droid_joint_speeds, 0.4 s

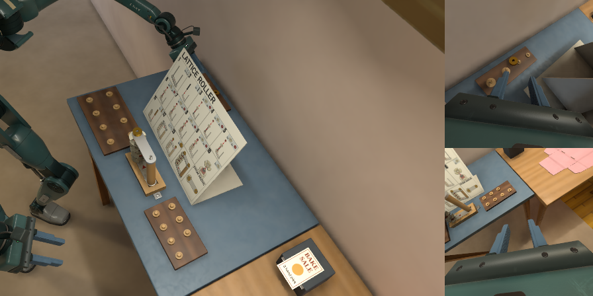R joints 115 68 -119 112 -97 37 19, 540 -256 218, 62 35 -71, 50 -87 0, 39. L joints 93 82 -113 79 -72 27 -10, 539 555 106, 69 -7 -72, 1 -100 10, 41. Torso joints 387. Base. Camera 904 -462 1131, -12 58 -81, 92 37 13

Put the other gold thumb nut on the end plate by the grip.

[0.00, 0.00, 0.00, 0.00, 0.00, 0.00, 0.00, 0.65, -0.44, -0.51, 0.30, -0.79, 0.84, 0.04, -0.71, 0.62, 0.000, 0.000, 0.000, 0.000]
